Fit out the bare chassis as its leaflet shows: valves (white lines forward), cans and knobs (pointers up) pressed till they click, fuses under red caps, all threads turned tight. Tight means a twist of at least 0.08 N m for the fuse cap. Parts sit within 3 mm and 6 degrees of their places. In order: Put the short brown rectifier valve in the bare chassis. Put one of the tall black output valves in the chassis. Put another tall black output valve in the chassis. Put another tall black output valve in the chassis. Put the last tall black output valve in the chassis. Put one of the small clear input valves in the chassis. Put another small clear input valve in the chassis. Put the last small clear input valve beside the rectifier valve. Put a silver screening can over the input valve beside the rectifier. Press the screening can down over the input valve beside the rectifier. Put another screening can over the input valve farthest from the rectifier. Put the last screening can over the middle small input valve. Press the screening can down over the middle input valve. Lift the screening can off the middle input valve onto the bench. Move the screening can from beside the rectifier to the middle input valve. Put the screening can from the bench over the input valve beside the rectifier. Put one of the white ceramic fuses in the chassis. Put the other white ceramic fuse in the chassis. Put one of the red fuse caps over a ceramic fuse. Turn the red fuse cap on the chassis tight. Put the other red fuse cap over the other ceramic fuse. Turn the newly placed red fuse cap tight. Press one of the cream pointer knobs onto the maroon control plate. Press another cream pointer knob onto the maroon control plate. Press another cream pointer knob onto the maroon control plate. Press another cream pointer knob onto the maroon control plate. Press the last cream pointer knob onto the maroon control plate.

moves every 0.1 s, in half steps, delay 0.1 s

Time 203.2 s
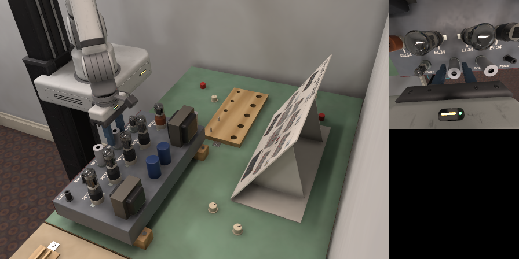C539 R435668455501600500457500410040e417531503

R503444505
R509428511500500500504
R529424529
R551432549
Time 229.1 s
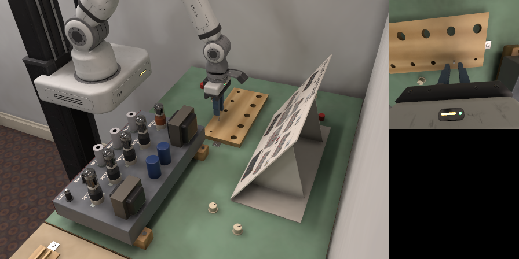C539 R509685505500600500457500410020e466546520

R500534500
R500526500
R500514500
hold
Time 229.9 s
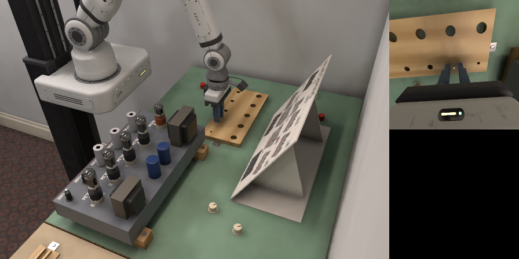C539 R509691505500600500457500410020e470550518

hold
hold
hold
hold
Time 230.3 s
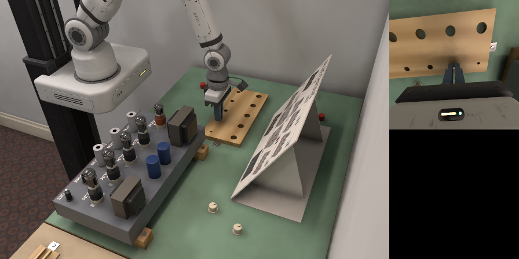C539 R509691505500600500457500410005e470550518

hold
R500484500
R497464499
R491434496
R482410490
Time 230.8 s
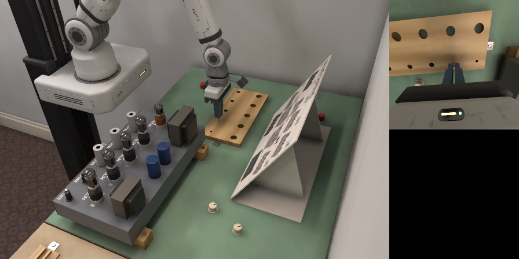C539 R509684505500600500457500410005e465545520

R466400479
R451402469
R440408459
R432416455
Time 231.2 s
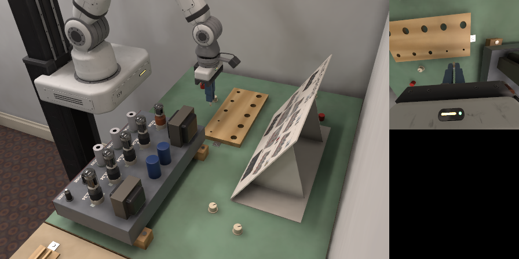C539 R499664499501600500457500410005e446533523

R428424448
R425430443
R422438438
R420444434
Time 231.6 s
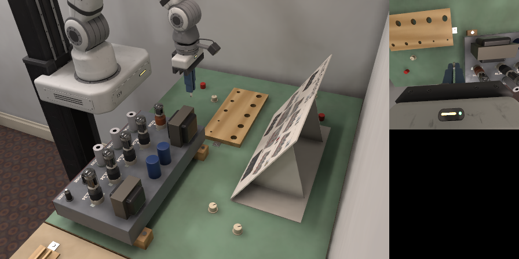C539 R484649487501600500457501410005e429526525

R418450431
R416458427
R416466425
R417472422
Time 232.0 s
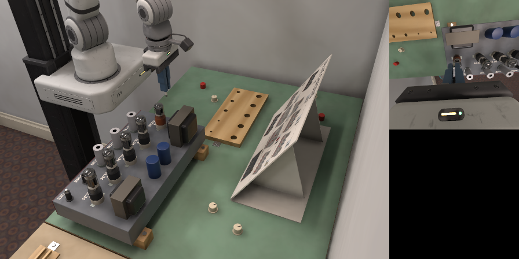C539 R466640473501600501457501410005e418524526

R417480417
R416486416
R416496413
R416502413
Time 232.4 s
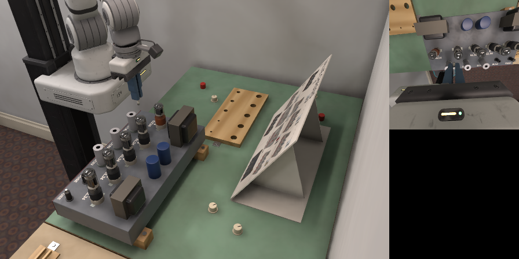C539 R449636456501600501457501410005e414524522

R418512412
R421520413
R423530413
R426540414
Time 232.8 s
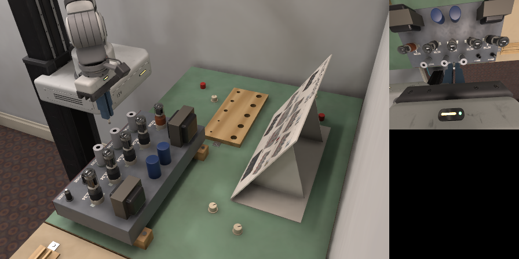C539 R433640438501600501457501410005e412527510

R431554418
R440564424
R456572443
R473572463
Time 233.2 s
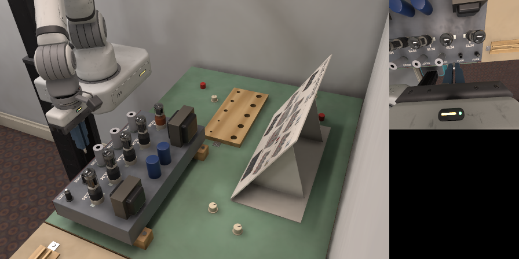C539 R421652423501600501457501410005e410534494

R487556482
R497534495
R500516500
hold
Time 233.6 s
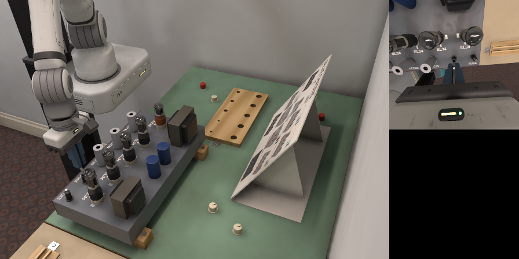C539 R419660421500600500457500410005e410538488

hold
hold
hold
R500508500
R500514500
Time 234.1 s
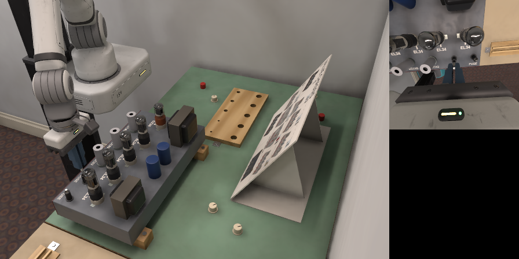C539 R419661421500600500457500410005e410538487

R500516500
R500512500
R500510500
R500510500
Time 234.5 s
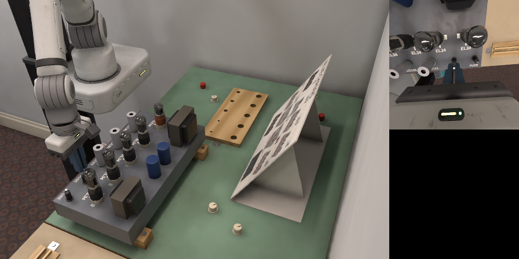C539 R419663421500600500457500410005e411539486

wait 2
R500500500
hold
R500502500
R500506500
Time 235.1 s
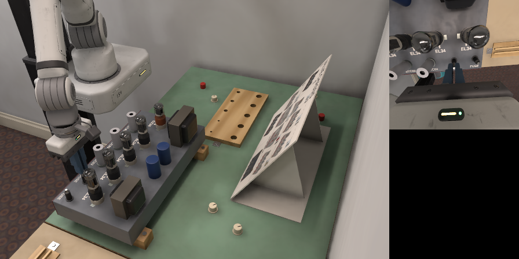C539 R419664421500600500457500410005e411540485

R500512500
R500516500
R500516500
R500512500
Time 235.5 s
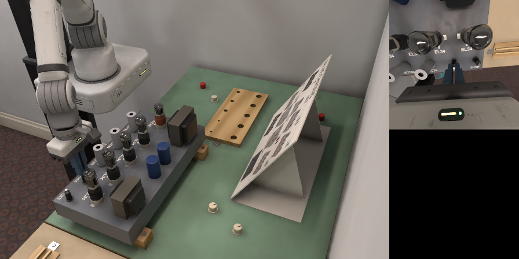C539 R419667421500600500457500410005e411541483

R500508500
R500506500
hold
R500502500
hold
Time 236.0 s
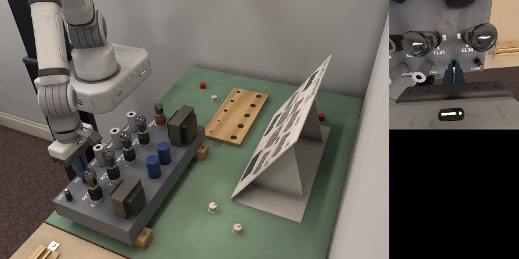C539 R419668421500600500457500410005e411542483

R500502500500500500511
hold
hold
hold
hold
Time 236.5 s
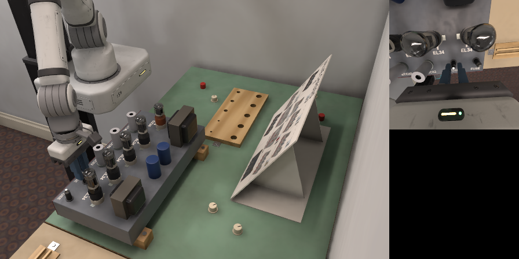C539 R419668421500600500457500410015e411542483

hold
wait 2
R501486502
R504468507500500500522
R513446520
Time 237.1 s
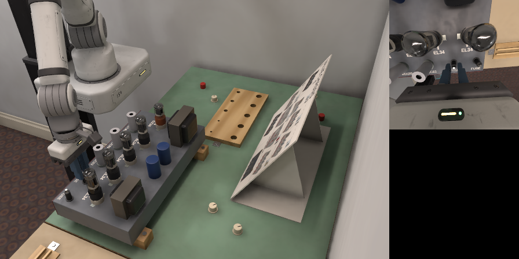C539 R419667421500600500457500410016e411540485

R524434539
R539440563
R551456584
R557472594
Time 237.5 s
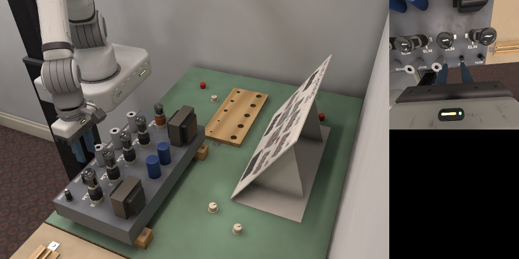C539 R425655431500600499457500410038e413532499

R558482598
R559492600
R560498602
R560504602
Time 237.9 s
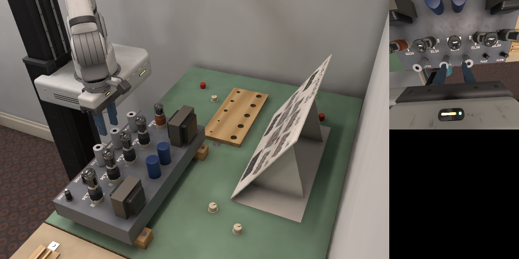C539 R437652452500600499457499410038e415526514

R557506601
R557508601
R560510602
R560512602
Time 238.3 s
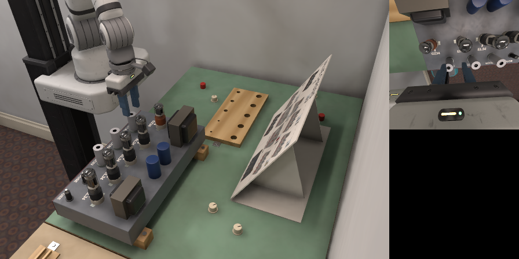C539 R449653473500600499457499410038e416524525

R557514601
R557516601
R558518603
R558518603
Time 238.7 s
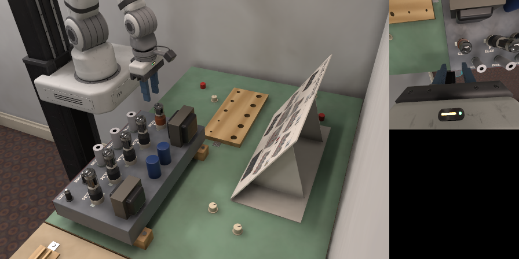C539 R461656494499600499457499410038e419523531

R558520603
R556522604
R556524604
R554526603
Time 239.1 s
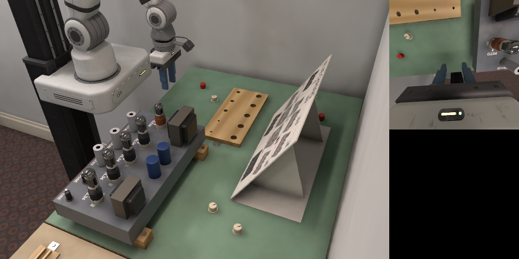C539 R474661518499600499457499410038e426524535

R554526603
R554528603503500498500
R554532603
R551536602
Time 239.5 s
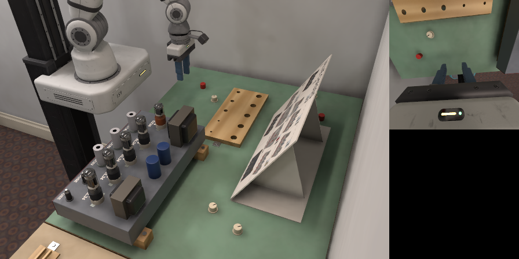C539 R483666537500600499457499410038e438528541

R550540601
R548548597
R544558591
R533566569
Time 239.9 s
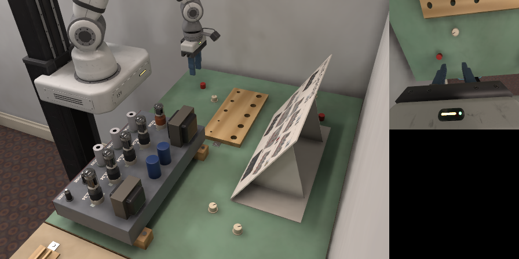C539 R492675557500600499457499410038e453535551

R520566544
R509552523
R505532509
R501514502
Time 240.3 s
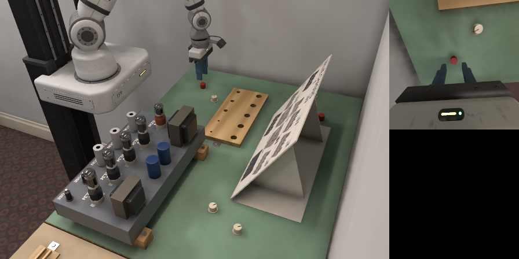C539 R496686565500600500457500410038e463542557

hold
hold
hold
hold
R499508498
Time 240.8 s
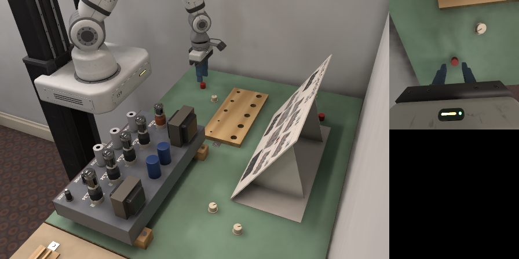C539 R496687565500600500457500410038e464543557

R499518498
R501528497
R501532497
R499526498
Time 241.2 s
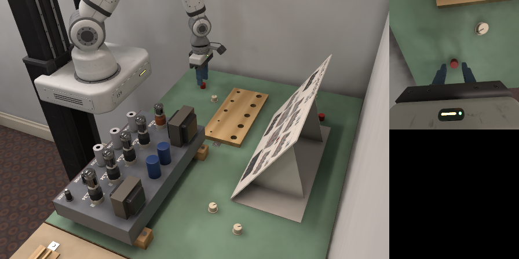C539 R496693565500600500457500410038e468546557

R497518499
hold
hold
R500500500
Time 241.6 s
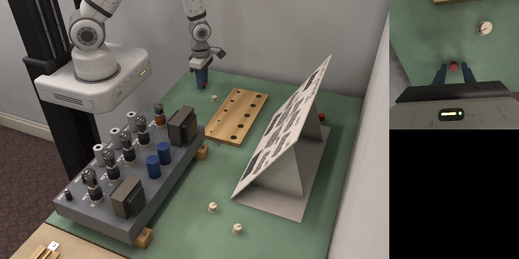C539 R496695565500600500457500410038e470548558

R500500500500500500477
hold
hold
hold
hold
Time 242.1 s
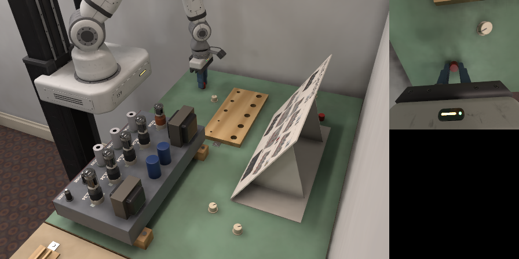C539 R496695565500600500457500410021e470548558

hold
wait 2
R499484498
R496466493
R489442474
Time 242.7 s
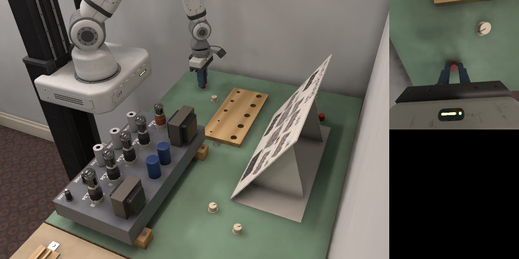C539 R496692564500600500457500410020e467545557

R479428454
R469424434
R464430421
R460438412
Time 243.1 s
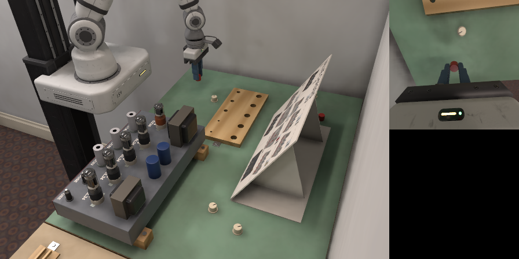C539 R490677552501600501457501410020e452534547

R457444407
R453450404
R452454403
R451458401
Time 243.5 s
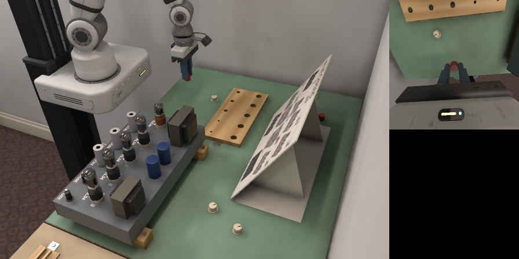C539 R481666532501600501457501410020e435527538

R451462401
R450464399
R448466400
R447468399
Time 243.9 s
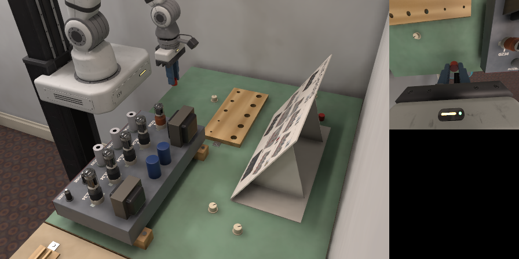C539 R470658512501600501457501410020e422524534

R449470398
R449472398
R446474397497500502500
R446476397
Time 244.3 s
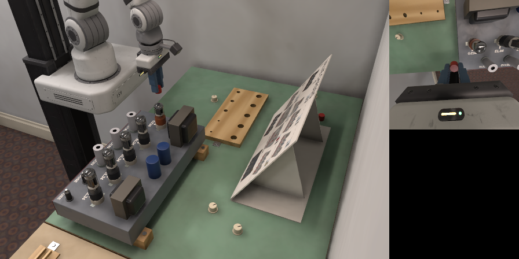C539 R459652491501600501457501410020e416523531

R446478397
R445480395
R443482396
R443486396
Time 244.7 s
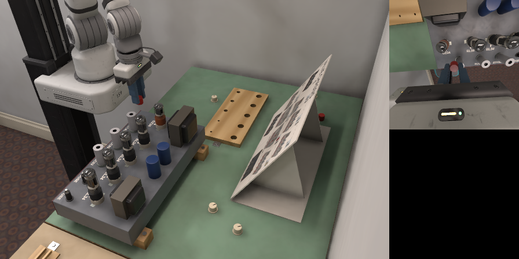C539 R448648470501600500457501410020e414523525

R443488396
R443490396
R443492396
R442496395
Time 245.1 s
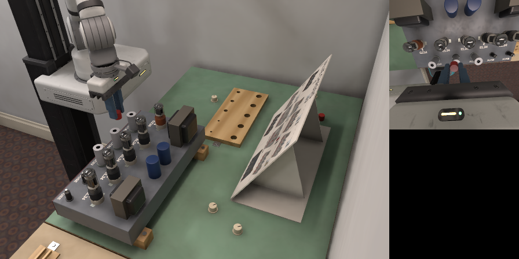C539 R436645449501600500457501410020e413526515

R441500396
R442504397
R442508397
R441516400
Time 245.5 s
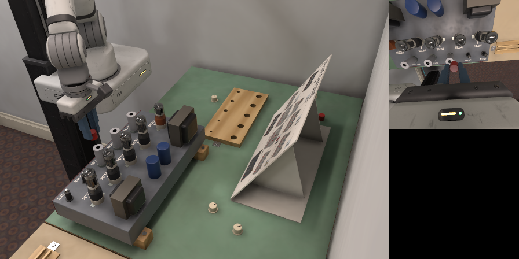C539 R424646428501600500457500410020e411531500

R442524402
R447538413
R456552428
R475564455
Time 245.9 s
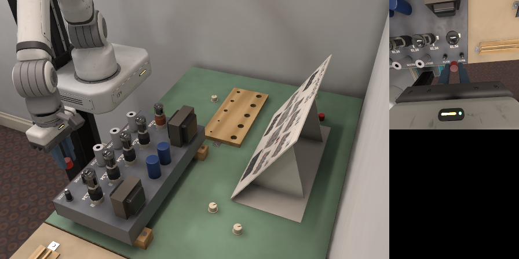C539 R413653410501600500457501410020e408540484

R489566478
R497550495
R500532500
hold
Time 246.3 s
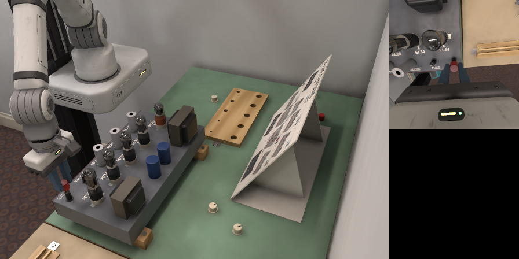C539 R412664407500600500457500410020e407545477

hold
R500500500
hold
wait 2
R500506500
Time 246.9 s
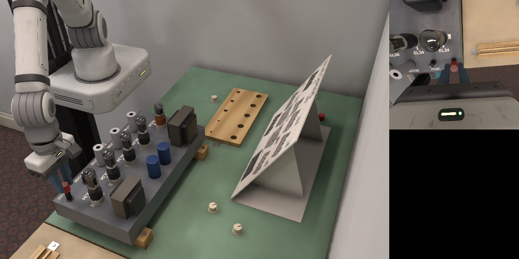C539 R412664407500600500457500410020e407546477

R500510500
R500510500
R500508500
R498508501
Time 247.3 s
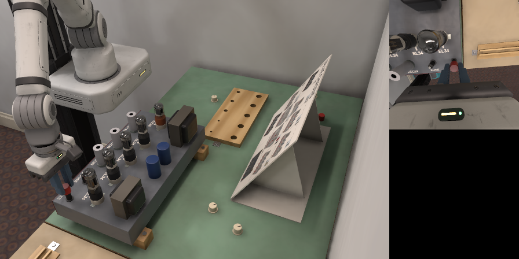C539 R412666407500600500457500410020e407547476

R498510501
hold
hold
R500504500500516500500
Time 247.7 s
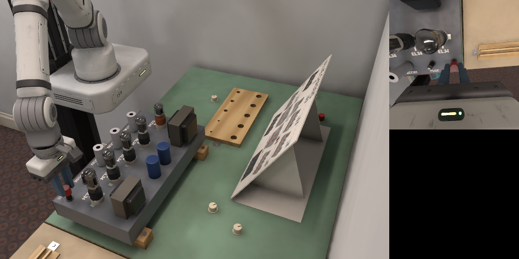C539 R412667407501600500457500410020e407547476

R500504500500536500500
R500504500500568500500
R500504500500596500500
R500504500500612500500
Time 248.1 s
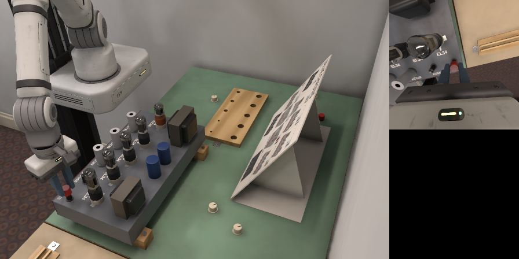C539 R412667407500600500428500430020e407547476

R500502500500614500500
R500502500500614500500
R500502500500616500500
R500502500500616500500
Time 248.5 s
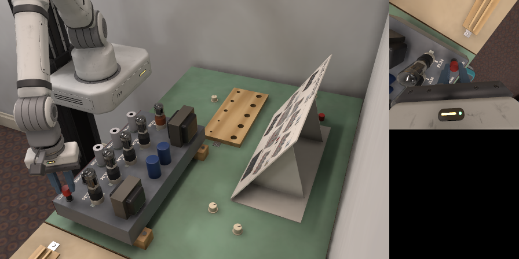C539 R412667407500600500400500504020e407547476

R500502500500616500500
R500502500500616500500
R498502501500614500500
R498502501500614500500
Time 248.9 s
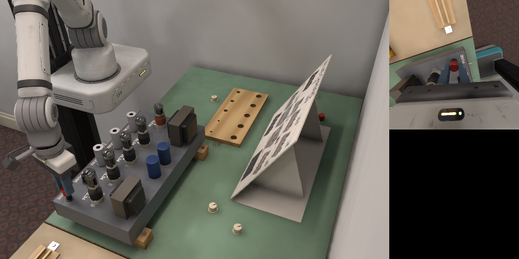C539 R412667407500600500436500577020e408547476

R498502501500616500500
R498502501500616500500
R498502501500616500500
R498502501502616499500
